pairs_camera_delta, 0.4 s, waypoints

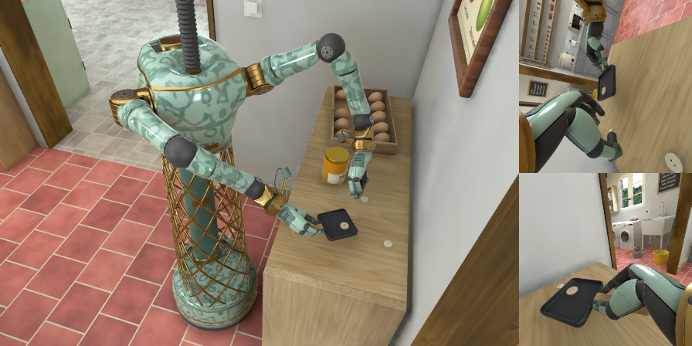R 154 142 996, 78 29 55, 26 65 -71, 5, tips 13 27 104, 13 51 105, 5 38 52. L 285 55 1060, 34 82 46, 49 -57 66, 21, tips 13 -16 91, 14 -62 91, 5 -37 62. Camera 841, 0 -74 -68

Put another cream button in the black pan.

R: position x=+0 y=+0 z=-1 rotation rx=+0.1 ry=+0.0 rz=+0.0 grip=-5 thumb thumb_x=+3 thumb_y=+28 thumb_z=-14 index index_x=+5 index_y=-27 index_z=-14 middle middle_x=+0 middle_y=+0 middle_z=+0 | L: position x=+31 y=-7 z=+64 rotation rx=+0.2 ry=+13.5 rz=+11.0 grip=+1 thumb thumb_x=+0 thumb_y=+0 thumb_z=+0 index index_x=+0 index_y=+0 index_z=+1 middle middle_x=+0 middle_y=+0 middle_z=-1
